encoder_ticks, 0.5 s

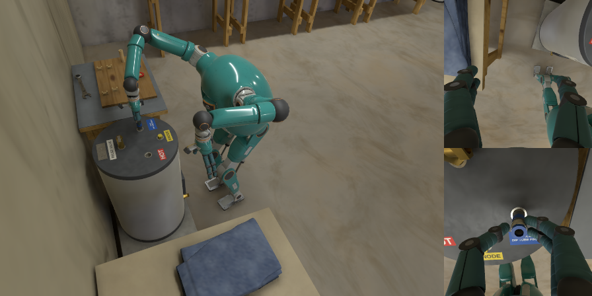R joints 143 57 -121 101 116 -61 158, 518 -142 865, 1 0 -100, -18 -98 0, 26, tips 0 -22 144, 12 18 145, -12 23 146. L joints 29 126 5 99 -55 90 -71, 424 428 1029, 0 0 -100, 0 -100 0, 126, tips 0 75 145, 12 -74 147, -12 -74 147. Torso joints 378. Base. Camera 819 1160 2001, -38 -57 -73, -85 52 3
3673,2701,675,3201,3369,1356,3850,26,0,-22,144,12,18,145,-12,23,146,2375,3486,2110,3173,1421,3073,1235,126,0,75,145,12,-74,147,-12,-74,147,378,0,0,2048

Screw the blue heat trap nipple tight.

3623,2721,747,3203,3326,1310,3309,30,0,-23,145,12,23,146,-12,23,146,2373,3486,2111,3173,1421,3072,1235,126,0,75,145,12,-74,147,-12,-74,147,378,0,0,2048
